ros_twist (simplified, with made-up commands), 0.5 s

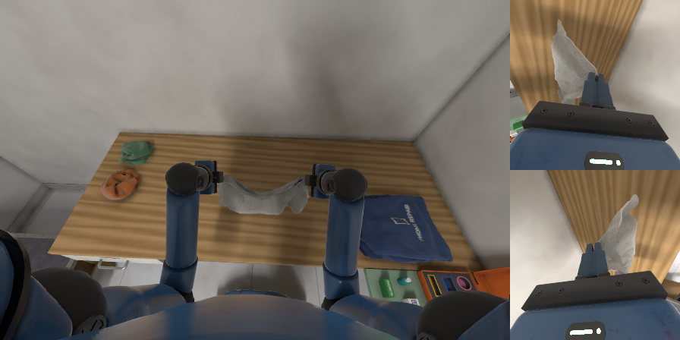R 482 -158 1185, 58 14 -81, -82 4 -58, 3. L 480 148 1184, 58 -14 -80, 82 5 58, 4. Base. Head 3 54. Camera 103 4 1757, 58 3 -81, 5 -100 0

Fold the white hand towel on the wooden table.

right_twist: {linear: {x: 0.001, y: 0.002, z: 0.000}, angular: {x: 0.00, y: 0.00, z: 0.00}}
right_gripper: {position: 0.001}
left_twist: {linear: {x: 0.000, y: 0.003, z: 0.001}, angular: {x: 0.00, y: 0.00, z: 0.00}}
left_gripper: {position: 0.003}
cmd_vel: {linear: {x: 0.000, y: 0.000}, angular: {z: 0.000}}
head: {pan: 0.00, tilt: 0.00}
